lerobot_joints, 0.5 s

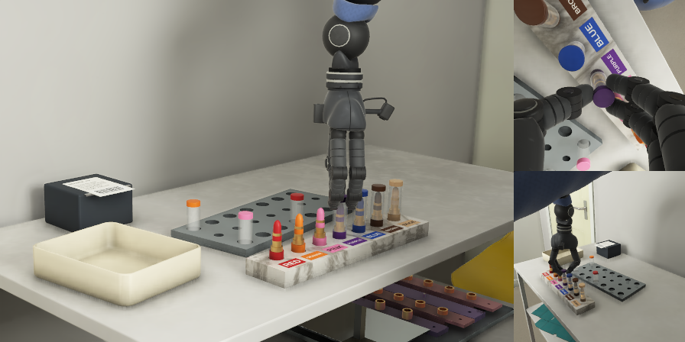R joints 116 23 -114 120 -62 16 61, 609 -1 99, -5 8 -100, -57 81 9, 12, tips 0 -17 175, 15 17 177, -15 18 177. Torso joints 570. Camera 67 1276 472, 47 -85 -24, -87 -49 2
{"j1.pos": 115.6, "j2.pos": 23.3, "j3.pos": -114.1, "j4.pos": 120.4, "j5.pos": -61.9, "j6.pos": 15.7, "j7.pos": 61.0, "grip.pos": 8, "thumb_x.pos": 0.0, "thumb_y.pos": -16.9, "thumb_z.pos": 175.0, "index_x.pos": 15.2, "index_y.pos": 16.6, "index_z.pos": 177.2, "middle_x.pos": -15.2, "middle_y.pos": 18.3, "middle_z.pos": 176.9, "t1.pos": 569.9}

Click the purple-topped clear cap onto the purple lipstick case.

{"j1.pos": 116.2, "j2.pos": 23.4, "j3.pos": -113.5, "j4.pos": 120.6, "j5.pos": -62.5, "j6.pos": 16.5, "j7.pos": 61.3, "grip.pos": 0, "thumb_x.pos": 0.0, "thumb_y.pos": -1.8, "thumb_z.pos": 169.1, "index_x.pos": 15.2, "index_y.pos": 3.7, "index_z.pos": 172.3, "middle_x.pos": -15.2, "middle_y.pos": 5.3, "middle_z.pos": 172.7, "t1.pos": 569.9}
